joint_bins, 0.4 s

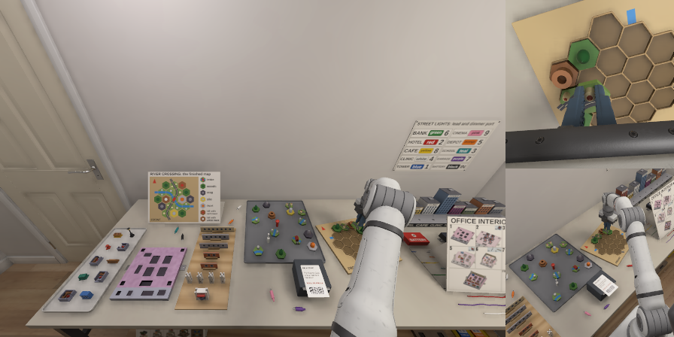R joints 35 58 60 0 62 52, 635 -402 92, 0 1 -100, -100 -5 0, 13. Torso joints 493. Base. Camera 14 151 770, 87 0 -50, 0 -100 0

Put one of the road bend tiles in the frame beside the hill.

127 137 131 126 115 130 0 128 128 128 128
